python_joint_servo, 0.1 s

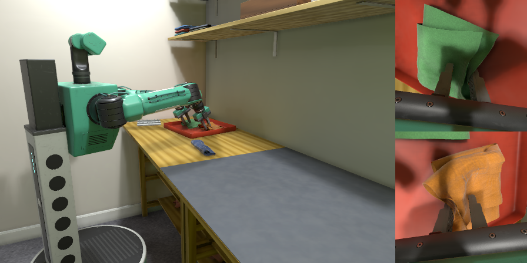R joints 97 3 -110 55 -98 64 -26, 824 -9 33, 46 -6 -89, 88 -11 46, 24. L joints 87 30 -89 76 69 -68 133, 796 164 34, 45 -6 -89, -88 11 -46, 26. Torso joints 491. Base. Camera -382 -1289 443, 64 73 -25, 75 -66 0
right.servo_j([1.691, 0.060, -1.924, 0.956, -1.712, 1.119, -0.451])
right.gripper.move(0.024)
left.servo_j([1.511, 0.516, -1.546, 1.330, 1.197, -1.191, 2.321])
left.gripper.move(0.026)
torso.move(0.491)
base.move(0.000, 0.000, 0.000)

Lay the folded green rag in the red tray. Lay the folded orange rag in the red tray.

right.servo_j([1.698, 0.070, -1.926, 0.988, -1.715, 1.123, -0.431])
right.gripper.move(0.031)
left.servo_j([1.510, 0.528, -1.545, 1.355, 1.194, -1.198, 2.334])
left.gripper.move(0.032)
